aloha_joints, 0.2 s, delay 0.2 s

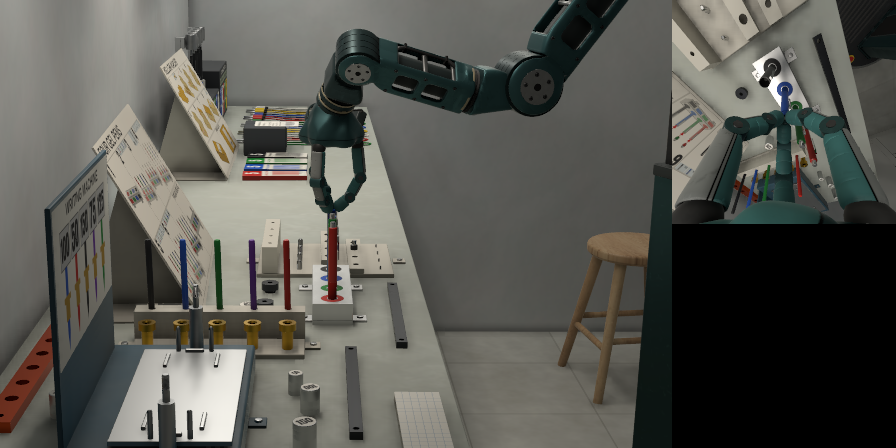R joints -74 29 77 -37 -90 -116, 278 447 158, 0 0 -100, -100 -8 0, 4, tips 0 -9 152, 10 6 152, -9 5 152. Torso joints 792. Base. Camera -1227 1226 564, 86 -45 -25, -46 -89 1
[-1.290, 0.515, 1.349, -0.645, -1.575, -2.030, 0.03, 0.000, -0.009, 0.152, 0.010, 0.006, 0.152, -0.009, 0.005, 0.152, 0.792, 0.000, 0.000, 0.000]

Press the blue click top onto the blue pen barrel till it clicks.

[-1.288, 0.511, 1.287, -0.644, -1.523, -1.994, 0.06, 0.000, 0.009, 0.141, -0.013, -0.008, 0.135, 0.014, -0.008, 0.136, 0.792, 0.000, 0.000, 0.000]
